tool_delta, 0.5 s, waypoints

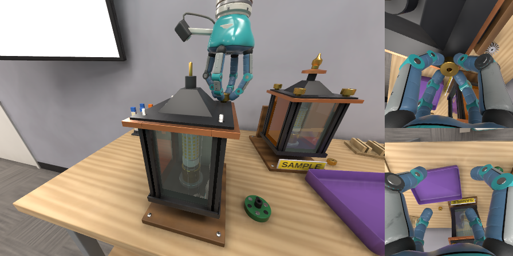R 357 -22 44, 1 100 1, -50 0 86, 78, tips 0 -46 123, 45 0 123, 0 46 123, -46 0 123. L 69 45 283, -1 100 0, -82 0 58, 22, tips 0 18 123, 18 0 123, 0 -18 124, -19 0 123. Base. Head 10 24. Camera 1074, 0 41 91, 100 0 0

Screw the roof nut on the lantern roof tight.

R500500500500500500499t500501500i500500500m500501500r500500500 L499499500500500587481t500477486i470500480m500531479r530500481 B500500500 E500500
